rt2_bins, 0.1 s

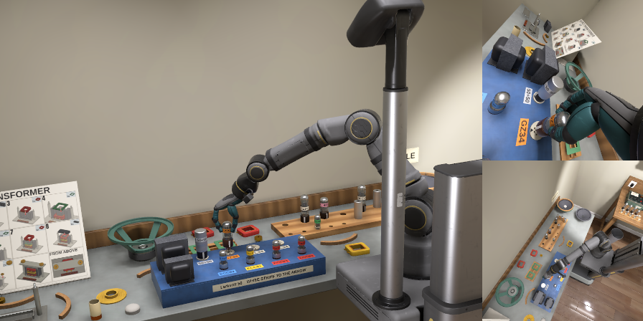R 388 433 136, 0 0 -100, 61 79 0, 23, tips 13 19 104, 18 54 105, 3 56 105. Base. Camera -1118 843 793, 92 -29 -28, -31 -95 -5

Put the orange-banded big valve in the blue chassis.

0 128 128 127 128 128 128 227 128 128 128 128 128 128 128 128 128 128 128 128
